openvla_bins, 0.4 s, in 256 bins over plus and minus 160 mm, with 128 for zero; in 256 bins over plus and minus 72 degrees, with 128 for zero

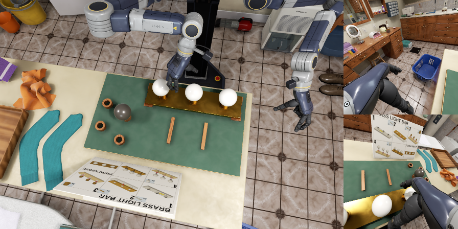R 54 -140 899, 31 31 90, -76 65 4, 96, tips 15 -11 123, 24 102 126, 6 105 126, -10 41 66, -22 40 59. L 472 17 899, -28 56 78, -65 -71 28, 96, tips 15 11 124, 24 -102 126, 6 -104 125, -10 -40 66, -21 -39 60. Base. Camera 1895, -6 -33 -94

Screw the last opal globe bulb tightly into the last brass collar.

84 105 117 111 117 108 255 128 128 128 128 128 128 128 128 128 128 128 128 129 127 129 127 128 128 128 128 128 255 128 128 128 128 128 128 128 128 128 128 128 128 128 128 128 128 128 128
